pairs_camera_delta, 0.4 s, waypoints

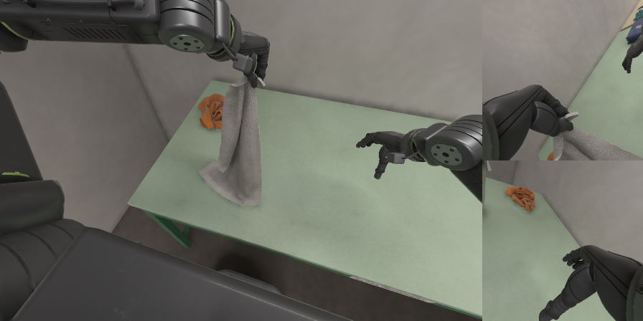R 337 -4 504, 0 58 81, -6 -81 58, 81, tips 13 -11 103, 18 89 104, 3 90 105, -10 90 102, -23 85 87. L 34 -173 406, 17 40 90, -64 74 -21, 2, tips 13 -28 106, 18 -43 106, 4 -43 106, -11 -40 104, -23 -40 92. Base. Head 17 54. Camera 1451, 0 -58 -81

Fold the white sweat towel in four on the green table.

R: position x=+0 y=-28 z=-40 thumb thumb_x=-1 thumb_y=+0 thumb_z=+0 index index_x=+0 index_y=-1 index_z=+0 middle middle_x=+0 middle_y=+0 middle_z=+0 ring ring_x=+0 ring_y=+0 ring_z=+0 little little_x=+0 little_y=+2 little_z=-1 | L: position x=-1 y=-28 z=-40 grip=-2 thumb thumb_x=+6 thumb_y=-43 thumb_z=-25 index index_x=-3 index_y=+24 index_z=-13 middle middle_x=+0 middle_y=+14 middle_z=-8 ring ring_x=+1 ring_y=+3 ring_z=-1 little little_x=+0 little_y=+0 little_z=+0 | base forward=+0 left=+0 turn_left=+0.0
